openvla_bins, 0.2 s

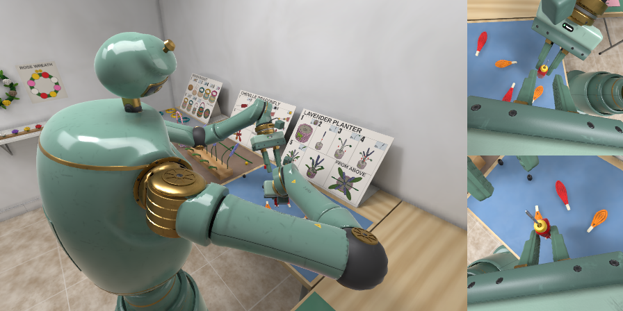R 155 142 854, 4 37 93, 100 -2 -4, 19. L 141 44 847, 22 97 -10, -95 19 -25, 28. Base. Camera 688, -2 -86 -51

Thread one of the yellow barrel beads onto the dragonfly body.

128 128 128 128 128 128 1 128 128 128 128 128 128 64 133 93 136
